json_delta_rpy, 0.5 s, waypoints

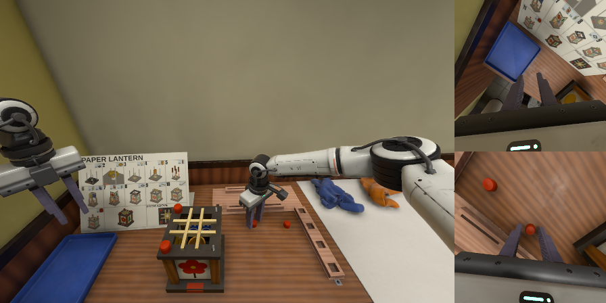R 530 -236 824, 0 0 -100, -40 91 0, 40. L 540 280 1026, -1 0 -100, 55 -84 0, 32. Base. Camera 157 -24 1375, 83 -23 -50, -27 -96 0

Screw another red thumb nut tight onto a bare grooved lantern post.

{"right": {"position": {"x": -0.3, "y": 0.4, "z": -6.8}, "rotation": {"roll": 0.0, "pitch": 0.0, "yaw": 0.1}, "grip": 0.29}, "left": {"position": {"x": 0.0, "y": 0.1, "z": 0.1}}, "base": {"forward": 0.2, "left": 0.1, "turn_left": 0.0}}
